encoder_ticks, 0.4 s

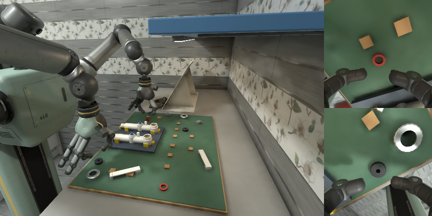R joints 137 30 -113 134 -63 30 -47, 368 -108 44, 0 0 -100, -49 -87 0, 33, tips 0 -26 129, 23 101 131, 0 25 131, -23 102 129. L joints 143 41 -131 123 -68 31 -43, 441 229 48, -1 0 -100, 89 -46 -1, 28, tips 0 24 129, 23 -101 131, 0 -22 131, -23 -103 129. Torso joints 552. Base. Camera 684 -533 397, -20 91 -37, 98 20 -2
3607,2387,761,3572,1334,2388,1512,33,0,-26,129,23,101,131,0,25,131,-23,102,129,3675,2511,560,3452,1279,2397,1558,28,0,24,129,23,-101,131,0,-22,131,-23,-103,129,552,0,0,2048

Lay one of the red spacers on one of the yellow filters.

3606,2388,760,3572,1334,2388,1510,33,0,-26,129,23,103,129,0,25,131,-23,102,130,3671,2513,555,3459,1286,2382,1539,29,0,24,129,23,-103,129,0,-22,131,-23,-103,129,552,0,0,2048
